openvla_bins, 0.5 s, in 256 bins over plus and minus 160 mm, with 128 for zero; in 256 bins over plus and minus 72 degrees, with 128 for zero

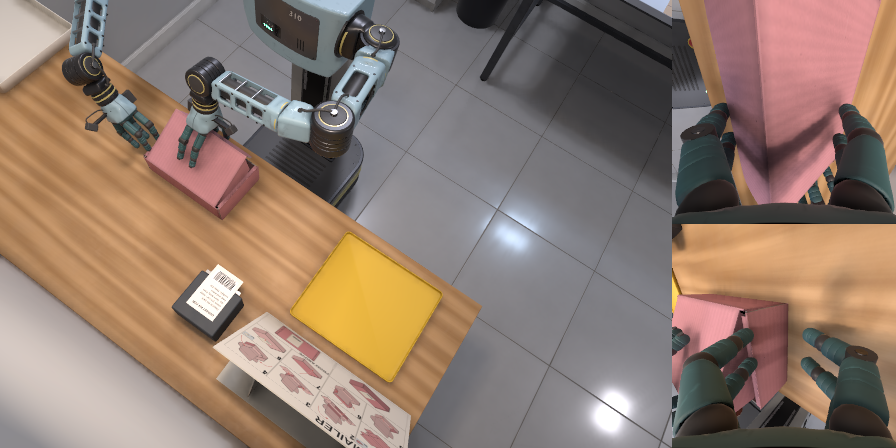R -502 -220 1293, 41 64 64, -71 -21 67, 50, tips 18 -39 131, 19 27 130, -19 27 130, -19 -39 130. L -336 -202 1256, -23 55 80, -53 62 -57, 112, tips 19 66 132, 19 -64 132, -19 -64 132, -19 66 131. Base. Camera 1215, 10 -38 -92

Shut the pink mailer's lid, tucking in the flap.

128 128 128 128 128 128 80 128 128 128 128 128 128 128 128 128 128 128 128 122 136 124 128 128 128 251 128 128 128 128 126 128 128 126 127 128 128 128 128 128 128
